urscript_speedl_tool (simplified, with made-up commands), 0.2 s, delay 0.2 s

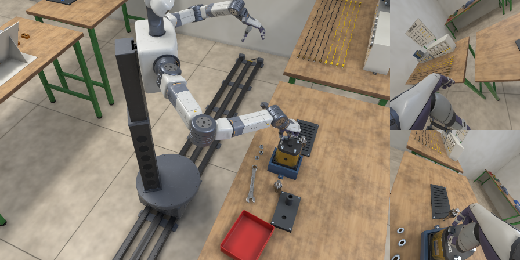R 384 1190 1068, -1 100 0, 89 1 46, 11, tips 15 29 124, 16 66 125, 6 44 64, -10 41 57, -22 41 52. L 297 1074 1718, 0 100 0, -99 0 -17, 96, tips 15 12 123, 21 -106 124, 4 -106 125, -13 -107 122, -28 -104 102. Base. Camera 1372, -2 73 69, 100 3 0

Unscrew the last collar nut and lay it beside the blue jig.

right: speedl(in_tool([-0.002, 0.000, -0.001, -0.01, -0.01, 1.55]), a=5)
right: rq_move(226)
right: set_thumb([0.000, 0.000, 0.000])
right: set_index([-0.005, 0.001, 0.000])
right: set_middle([0.000, -0.011, 0.016])
right: set_ring([0.000, 0.000, 0.000])
right: set_little([-0.001, 0.001, 0.010])
left: speedl(in_tool([0.000, 0.000, 0.000, 0.00, 0.00, 0.00]), a=5)
left: rq_move(0)
left: set_thumb([0.000, 0.000, 0.000])
left: set_index([0.000, 0.000, 0.000])
left: set_middle([0.000, 0.000, 0.000])
left: set_ring([0.000, 0.000, 0.000])
left: set_little([0.000, 0.000, 0.000])
set_base([0.000, 0.000, 0.00])
